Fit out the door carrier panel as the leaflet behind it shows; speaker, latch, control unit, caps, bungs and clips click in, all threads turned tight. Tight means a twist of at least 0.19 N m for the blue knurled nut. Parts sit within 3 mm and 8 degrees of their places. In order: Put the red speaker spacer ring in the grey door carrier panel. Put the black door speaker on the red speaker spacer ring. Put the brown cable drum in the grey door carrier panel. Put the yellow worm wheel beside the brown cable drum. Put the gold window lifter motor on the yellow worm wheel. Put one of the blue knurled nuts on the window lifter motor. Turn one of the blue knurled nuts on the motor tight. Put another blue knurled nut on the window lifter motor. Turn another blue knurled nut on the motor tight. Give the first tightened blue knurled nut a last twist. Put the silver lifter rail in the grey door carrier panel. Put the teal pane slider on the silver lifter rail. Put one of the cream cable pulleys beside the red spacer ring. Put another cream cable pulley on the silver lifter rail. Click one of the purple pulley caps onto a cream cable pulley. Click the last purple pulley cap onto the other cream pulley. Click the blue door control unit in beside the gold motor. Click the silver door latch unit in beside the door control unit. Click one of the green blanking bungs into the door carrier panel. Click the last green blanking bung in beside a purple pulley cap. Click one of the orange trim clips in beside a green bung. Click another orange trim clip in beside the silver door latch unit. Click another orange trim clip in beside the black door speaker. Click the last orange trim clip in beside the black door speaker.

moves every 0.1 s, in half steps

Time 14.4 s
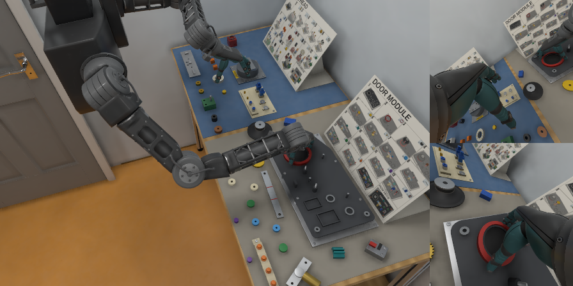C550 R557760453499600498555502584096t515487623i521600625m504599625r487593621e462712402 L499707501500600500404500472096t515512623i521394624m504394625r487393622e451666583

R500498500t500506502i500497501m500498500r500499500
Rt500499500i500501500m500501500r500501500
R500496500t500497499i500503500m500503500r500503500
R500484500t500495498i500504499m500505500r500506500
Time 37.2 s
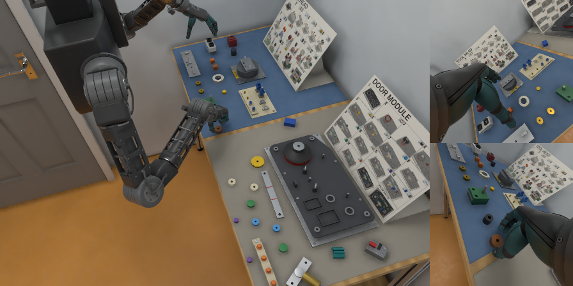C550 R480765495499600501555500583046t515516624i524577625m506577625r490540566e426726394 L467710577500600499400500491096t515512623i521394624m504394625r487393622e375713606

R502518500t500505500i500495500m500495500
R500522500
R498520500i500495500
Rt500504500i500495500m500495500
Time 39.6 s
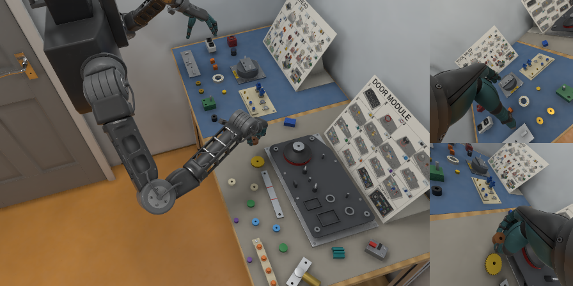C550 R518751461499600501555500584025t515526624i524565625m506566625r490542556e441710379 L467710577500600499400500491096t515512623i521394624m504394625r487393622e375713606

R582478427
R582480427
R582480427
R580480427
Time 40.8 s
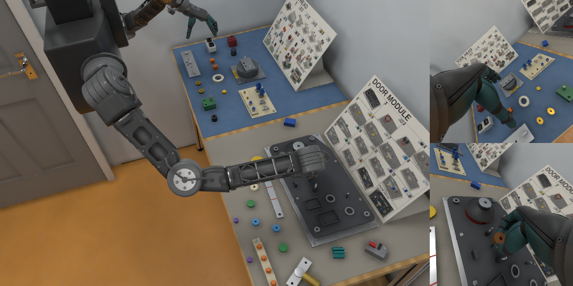C550 R562751422499600501555500583025t515526624i524565625m506566625r490544555e463700387 L467710577500600499400500491096t515512623i521394624m504394625r487393622e375713606

R506528494
R502512498
hold
R500500500500500500500
hold
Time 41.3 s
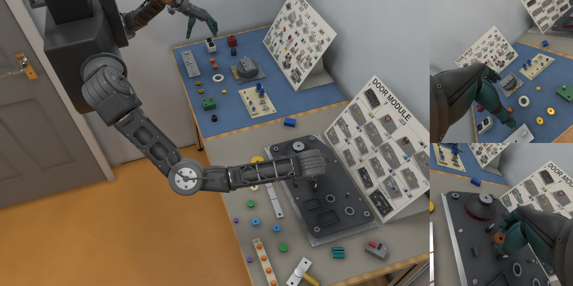C550 R563753422499600500555500583025t515526624i524565625m506566625r490544555e464701388 L467710577500600499400500491096t515512623i521394624m504394625r487393622e375713606

R500502500
R500506498502500500500
R500508498
R498510500
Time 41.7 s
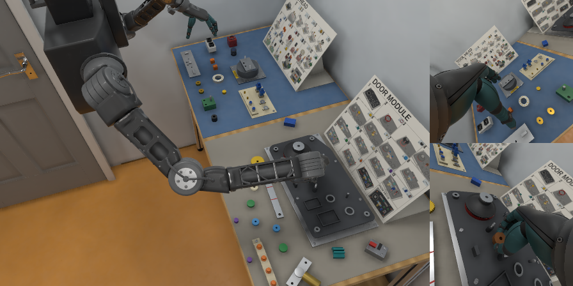C550 R562754422500600501555499583025t515526624i524565625m506566625r490544555e464701389 L467710577500600499400500491096t515512623i521394624m504394625r487393622e375713606

R500508500
R500508500
R500504500
hold
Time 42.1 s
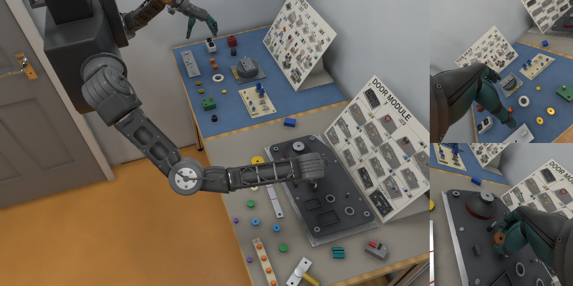C550 R562756422500600501555499583025t515526624i524565625m506566625r490544555e464702389 L467710577500600499400500491096t515512623i521394624m504394625r487393622e375713606

hold
R500500500
R500502500
R500510500
R500518500
R500524500
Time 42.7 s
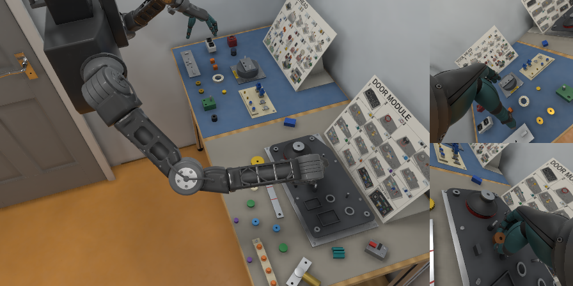C550 R562758422499600501555499583025t515526624i524565625m506566625r490544555e464702390 L467710577500600499400500491096t515512623i521394624m504394625r487393622e375713606

R500522500t501516496i499492498m500492498
Rt500505499i500497499m500497499
Rt500499500i500501500m500501500
Rt500497500i500503500m500503500
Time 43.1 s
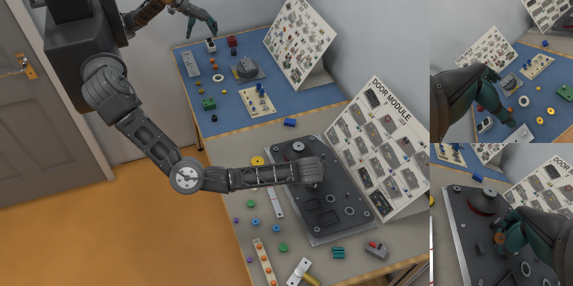C550 R562760422500600501555499583027t515525624i524566625m506567625r490544555e464703391 L467710577500600499400500491096t515512623i521394624m504394625r487393622e375713606

Rt500496500i500505500m500505500
Rt500492500i500510500m500509500r500498504
Rt500494500i500508500r500499505
Rr500499506
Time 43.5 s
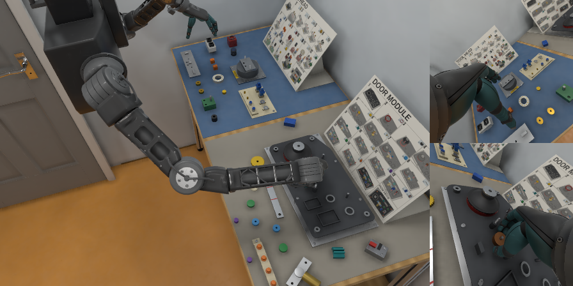C550 R562760422500600501555499583042t515518624i524575625m506575625r490542558e464703391 L467710577500600499400500491096t515512623i521394624m504394625r487393622e375713606

R500496500t500496500i500504500m500504500r500499506
R500478500500498502500t500490500i500510500m500510500r500499505
R498458502r500498504
R490436509500498500500
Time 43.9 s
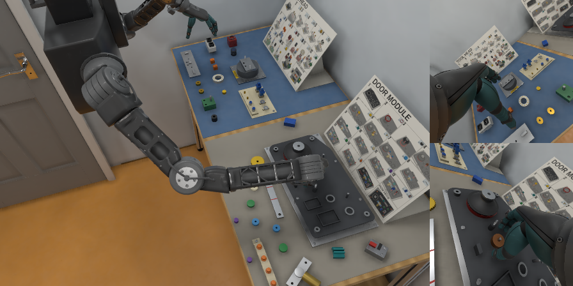C550 R562756422499600501555500584059t515510624i524584625m506584625r490541565e464702390 L467710577500600499400500491096t515512623i521394624m504394625r487393622e375713606

R477430515500496500500
R461444524500492500500
R448470535500488500500
R431500548500484500500
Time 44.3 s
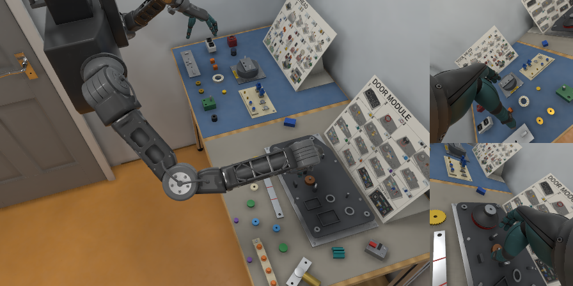C550 R555745426499600501551500586064t515508624i524586625m506586625r490540566e459701383 L467710577500600499400500491096t515512623i521394624m504394625r487393622e375713606

R419522555500480500500
R413534557500480500500
R415536557500480500500
R417540557500480502500
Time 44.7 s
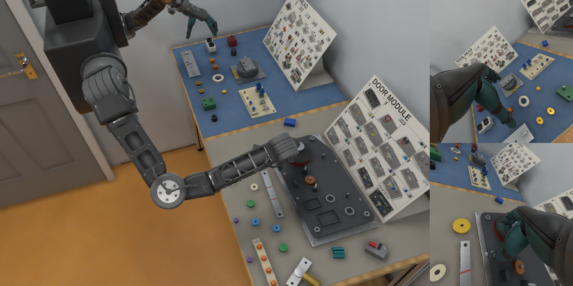C550 R538751438500600500538500592064t515508624i524586625m506586625r490540566e450704379 L467710577500600499400500491096t515512623i521394624m504394625r487393622e375713606

R419544555500480502500
R421550553502482500500
R429552548500484500500
R450552535500488500500
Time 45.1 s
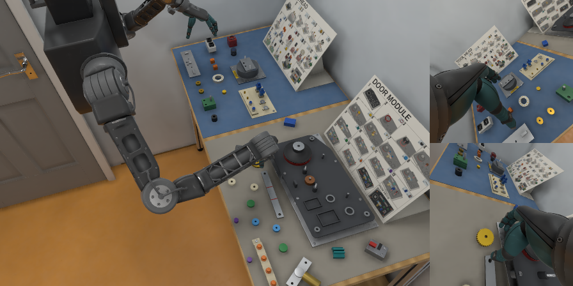C550 R522760448500600500526500596064t515508624i524586625m506586625r490540566e443708378 L467710577500600499400500491096t515512623i521394624m504394625r487393622e375713606

R473544522
R488526507
hold
R500500500500498500500
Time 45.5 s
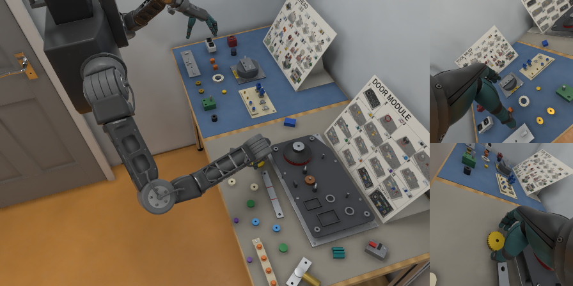C550 R518766451500600500524500597064t515508624i524586625m506586625r490540566e441710378 L467710577500600499400500491096t515512623i521394624m504394625r487393622e375713606

R502500500
hold
R500502500
R500508500
